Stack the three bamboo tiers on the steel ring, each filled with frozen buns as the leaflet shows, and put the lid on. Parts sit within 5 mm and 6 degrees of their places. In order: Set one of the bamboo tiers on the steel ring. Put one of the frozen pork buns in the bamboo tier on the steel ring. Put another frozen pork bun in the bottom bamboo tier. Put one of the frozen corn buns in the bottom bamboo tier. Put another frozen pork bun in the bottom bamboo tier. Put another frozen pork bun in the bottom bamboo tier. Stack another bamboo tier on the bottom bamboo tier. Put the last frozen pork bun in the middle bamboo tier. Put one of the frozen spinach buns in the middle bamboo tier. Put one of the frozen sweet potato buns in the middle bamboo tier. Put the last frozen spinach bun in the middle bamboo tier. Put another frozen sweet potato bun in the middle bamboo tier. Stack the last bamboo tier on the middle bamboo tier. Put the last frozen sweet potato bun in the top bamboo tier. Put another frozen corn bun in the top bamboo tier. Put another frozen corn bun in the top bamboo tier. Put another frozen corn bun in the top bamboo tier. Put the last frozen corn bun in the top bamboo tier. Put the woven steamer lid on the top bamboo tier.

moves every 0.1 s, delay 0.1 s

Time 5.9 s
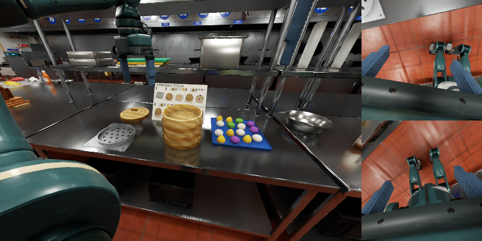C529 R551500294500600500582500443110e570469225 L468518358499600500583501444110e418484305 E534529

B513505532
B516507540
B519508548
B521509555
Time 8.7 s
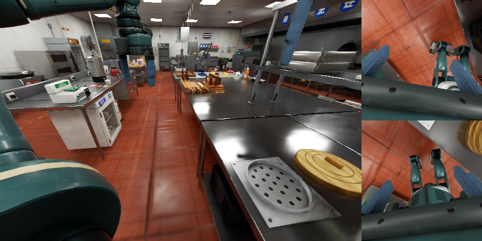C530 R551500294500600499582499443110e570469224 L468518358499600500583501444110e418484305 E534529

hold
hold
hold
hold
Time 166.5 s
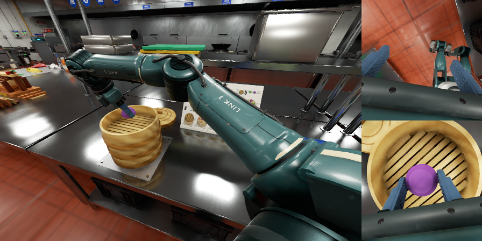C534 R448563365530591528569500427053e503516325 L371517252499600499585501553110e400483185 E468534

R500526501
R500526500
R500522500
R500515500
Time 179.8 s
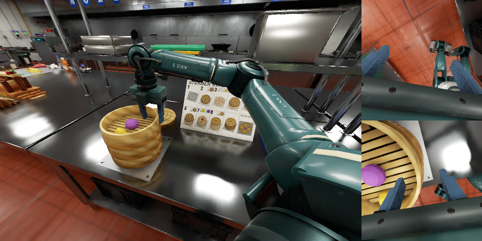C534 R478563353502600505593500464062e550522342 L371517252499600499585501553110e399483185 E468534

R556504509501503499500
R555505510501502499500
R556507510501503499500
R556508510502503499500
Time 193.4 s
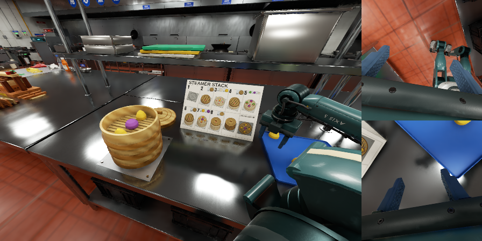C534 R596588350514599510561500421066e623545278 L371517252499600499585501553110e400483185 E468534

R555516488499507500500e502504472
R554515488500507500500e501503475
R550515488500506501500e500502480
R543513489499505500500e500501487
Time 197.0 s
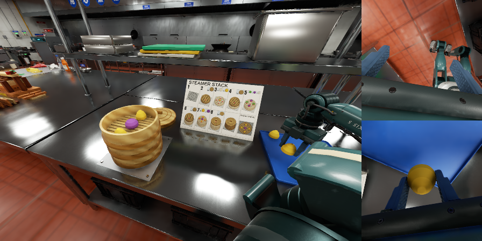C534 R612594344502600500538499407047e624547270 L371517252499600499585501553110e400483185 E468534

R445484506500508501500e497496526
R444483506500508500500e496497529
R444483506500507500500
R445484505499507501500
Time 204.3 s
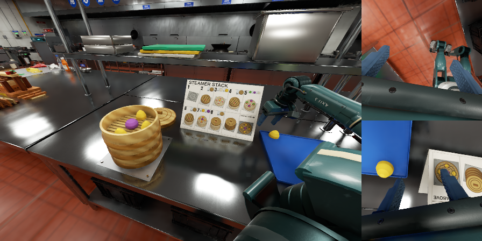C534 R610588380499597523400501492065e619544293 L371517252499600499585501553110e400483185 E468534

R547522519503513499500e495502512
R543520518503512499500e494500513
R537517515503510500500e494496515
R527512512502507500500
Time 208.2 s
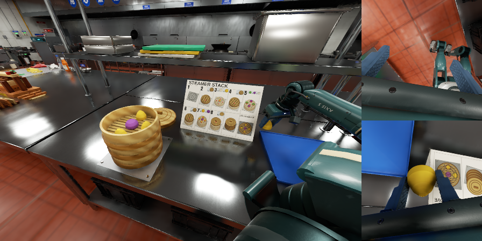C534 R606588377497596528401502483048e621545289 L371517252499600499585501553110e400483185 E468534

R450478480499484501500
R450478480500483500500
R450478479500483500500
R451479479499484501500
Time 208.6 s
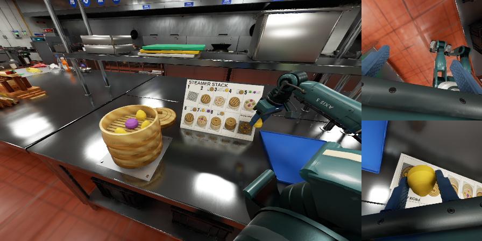C534 R585578369491596526408502462048e621545289 L371516252499600499585501553110e400482185 E468534

R451479480499484501500
R451479480499484501500
R453479481499483500500
R456481482499481500500
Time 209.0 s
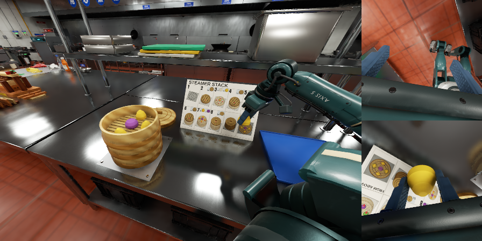C534 R565569361485596523419502442048e619543294 L371517252499600499585501553110e400482185 E468534

R462485485499481501500
R466487488500482501500
R461486488500485501500
R454485487500489500500
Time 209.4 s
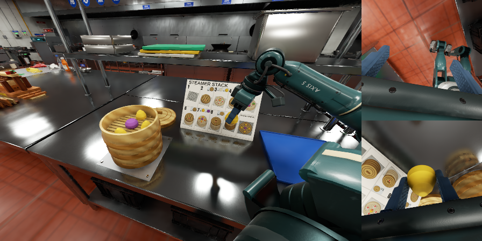C534 R549562354480596518437501422048e615539303 L371517252499600499585501553110e400482185 E468534

R454488489500492500500
R458491493500492500500
R469495496499493501500e483487518
R478498499500495501500
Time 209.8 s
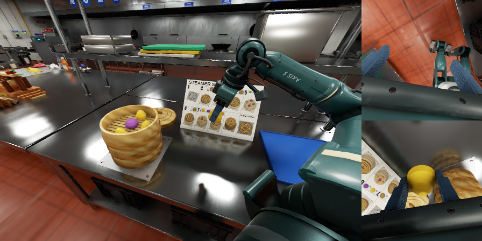C534 R533558350478596515447501415048e607534315 L371517252499600499585501553110e400482185 E468534

R489499500500497501500
hold
hold
hold
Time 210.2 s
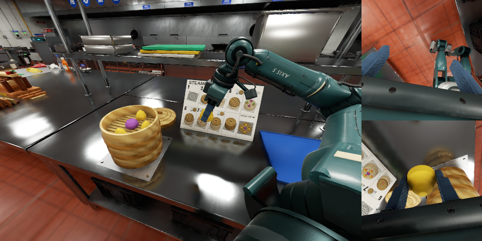C534 R525557350476596513453500412048e603532319 L371517252499600499585501553110e400483185 E468534

hold
hold
B503503502
B510508505
B518515508
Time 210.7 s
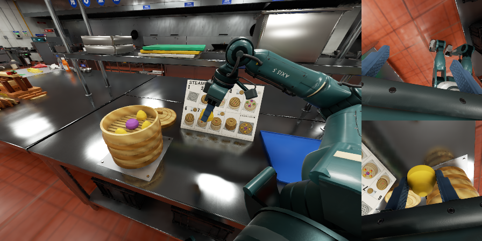C534 R525557350476596513453500412048e604532318 L371517252499600499585501553110e400483185 E468534

B525521512
B531526515
B536530518
B540533520
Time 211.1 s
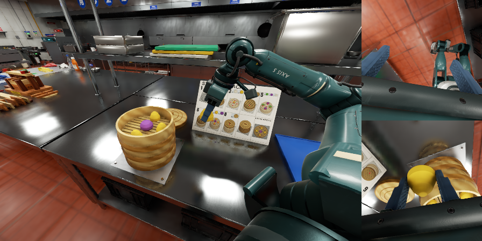C534 R525557350476596513453500412048e606532317 L371517252499600499585501553110e402483185 E468534

B543536521
B544538522
B545538522
B543537522
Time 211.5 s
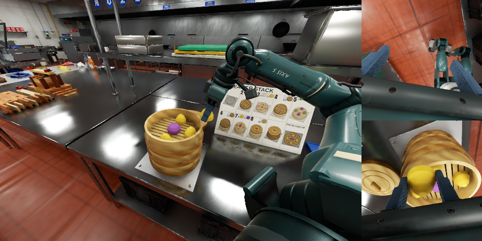C534 R525557350476596513453500412048e607532317 L371517252499600499585501553110e402483185 E468534

B542535521
B538532519
B533528516
B527523514
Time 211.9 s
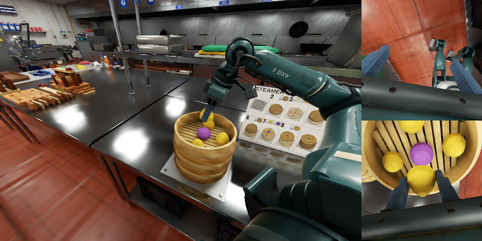C534 R525557350476596513453500412048e607532317 L371517252500600499585501553110e402483185 E468534

B522518511
B515512507
B508506503
hold
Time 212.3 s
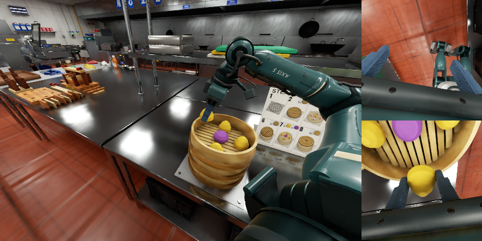C534 R525557350476596513453500412048e604532318 L371517252500600499585501553110e401483185 E468534

hold
hold
hold
R499511503
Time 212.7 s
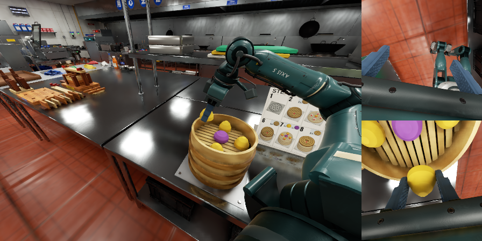C534 R525557350476596513453500412048e603532319 L371517252499600499585501553110e400483185 E468534

R498523506
R498534507
R498538505
R499533503501501500500
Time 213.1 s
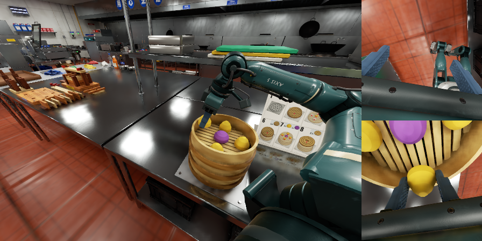C534 R524567352476596513453500412048e604533318 L371517252499600499585501553110e400483185 E468534

R500524501
R500516500500500500500
R500511499500500500514
R500506500500500500500
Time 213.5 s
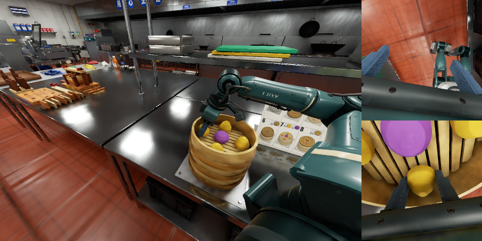C534 R524577352476596513453501412048e605536317 L371517252499600499585501553110e400483185 E468534

hold
hold
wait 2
R500488500
R501476501500500500478
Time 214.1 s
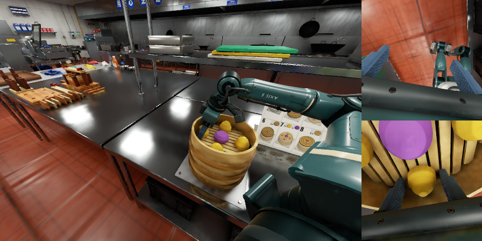C534 R524578352476596513453501412062e606536317 L371517252499600499585501553110e400483185 E468534

R504465505
R510462512
R520469525500500501500
R529482536501500502500
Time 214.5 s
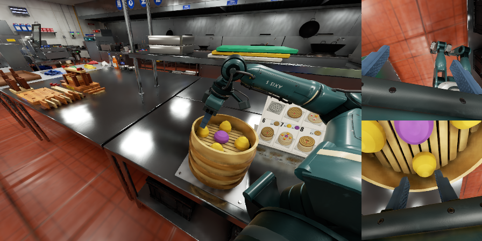C534 R526565355476596514453501412042e605534318 L371517252499600499585501553110e400483185 E468534

R535494542501501503500
R536501542502501502500
R535506542502500502500
R535511543502500502500
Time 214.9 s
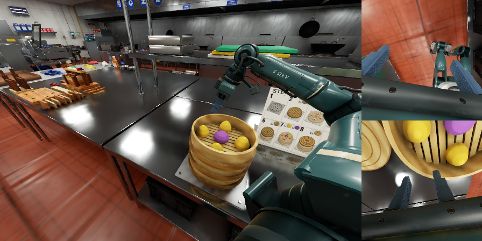C534 R539561371473595515452500412040e606535316 L371517252499600499585501553110e400483185 E468534

R535517542502501502500
R534522540502501502500
R532526538502501502500
R530530537502501502500
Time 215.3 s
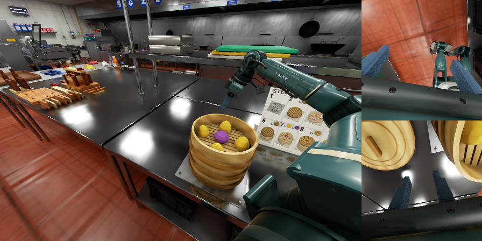C534 R552566386470594516452500412040e606536316 L371517252499600499585501553110e400483185 E468534

R528534535502501502500e492499509 Le500500500
R527536534502500502500
R524532530502500502500
R521530525
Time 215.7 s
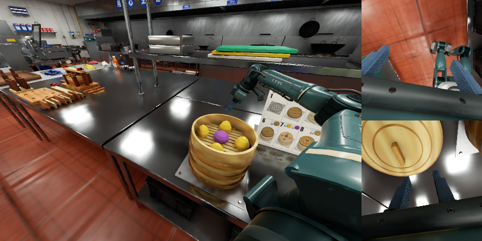C534 R565579401467593518451500413040e603536320 L371517252499600499585501553110e400483185 E468534

R516523520502501501500
R510515513
R505507506
hold
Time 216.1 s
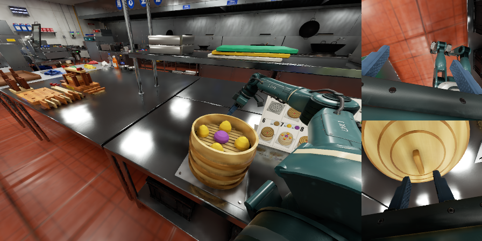C534 R573589410465592520451500413040e597538325 L371517252499600499585501553110e400483185 E468534

hold
hold
R496509502500499500500
R493519504500498500500
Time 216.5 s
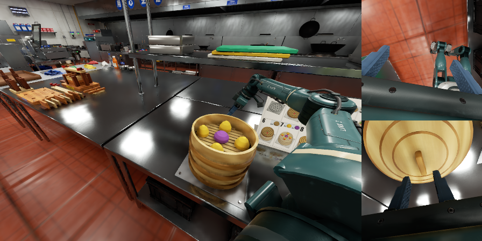C534 R574591411465592520451501413040e597538325 L371517252499600499585501553110e400483185 E468534

R490527506
R491528506
R492523504
R496515502500500500460
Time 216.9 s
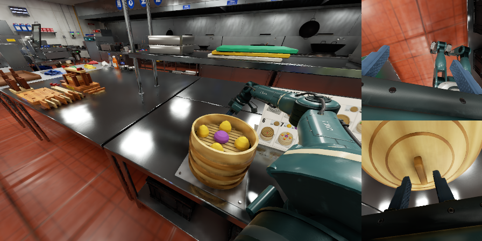C534 R570600413465592519453500412040e593541328 L371517252499600499585501553110e400483185 E468534

R497508501
R499503501
hold
R500500500
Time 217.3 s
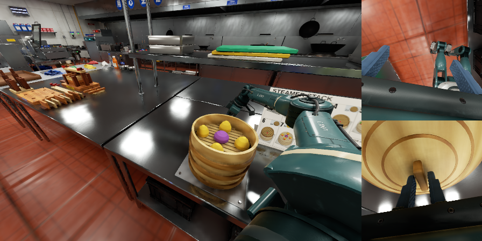C534 R569605414465592519453500412022e592542329 L371517252499600499585501553110e400483185 E468534

hold
hold
R500490500
R500478500
R499463499
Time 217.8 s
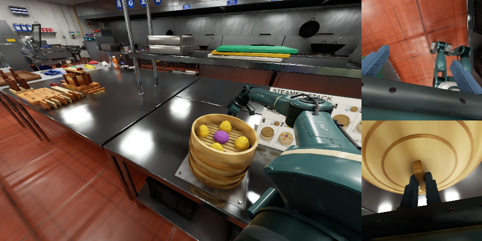C534 R569604414465592519453500412014e592542329 L371517252499600499585501553110e400483185 E468534

R498454497
R497448497
R497446496
R496446494e501481499
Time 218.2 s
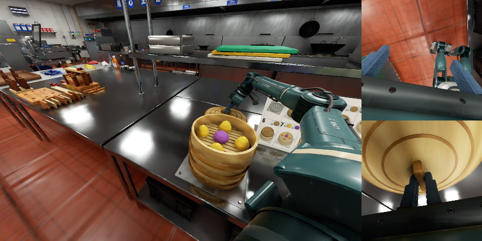C534 R568586413465592519453501412014e594537328 L371517252499600499585501553110e400483185 E468534

R495446490e503483497
R492448484e506487495
R490452477e510492492
R486459469e516496485
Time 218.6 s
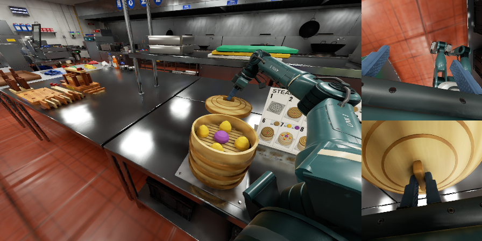C534 R566564409465592519452501412014e595530326 L371517252499600499585501553110e400483185 E468534

R483468461
R481479455
R480488451
R480495449499499501500
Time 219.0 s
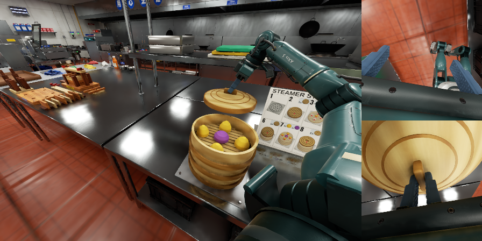C534 R560550394466592520452501412014e603531319 L371517252499600499585501553110e400483185 E468534

R480499449
R479501449
R480502449
R480502448
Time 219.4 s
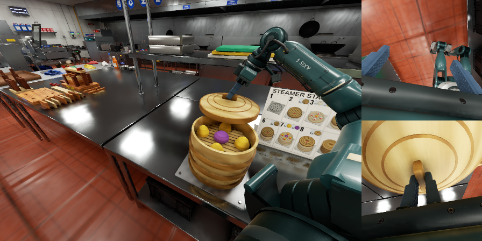C534 R551549373465591520452501412014e610536310 L371517252499600499585501553110e400483185 E468534

R481503449
R482504453
R485504461
R488503471499499500500
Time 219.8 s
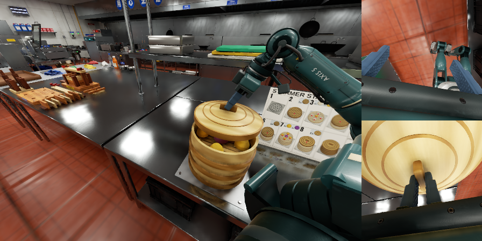C534 R543550353465591520452501412014e614540304 L371517252499600499585501553110e400483185 E468534

R492502479
R496501489
hold
hold
